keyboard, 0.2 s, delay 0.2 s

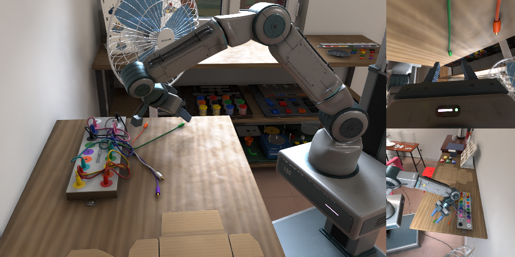R -29 499 946, 45 71 55, -78 0 63, 54. Camera 545, 1 50 87, 100 -2 0

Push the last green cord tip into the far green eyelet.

> a1 f8 q1 x35
